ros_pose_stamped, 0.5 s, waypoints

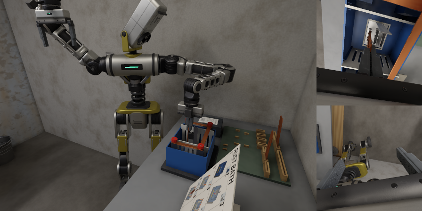R 314 -255 564, 0 0 -100, 0 -100 0, 110. L 342 296 177, -1 -1 -100, 41 91 -2, 1. Base. Camera 1059 177 601, -92 -4 -39, -3 100 -2
right_pose: {position: {x: 0.3136, y: -0.2549, z: 0.5642}, orientation: {x: -1.000, y: 0.001, z: 0.000, w: 0.000}}
right_gripper: {position: 0.1100}
left_pose: {position: {x: 0.3421, y: 0.2959, z: 0.1768}, orientation: {x: -0.207, y: -0.978, z: 0.008, w: 0.002}}
left_gripper: {position: 0.0014}
base: {forward: 0.0000, left: 0.0000, turn_left: 0.000}

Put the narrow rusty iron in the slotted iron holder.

left_pose: {position: {x: 0.3423, y: 0.2959, z: 0.1706}, orientation: {x: -0.207, y: -0.978, z: 0.008, w: 0.002}}
left_gripper: {position: 0.0125}
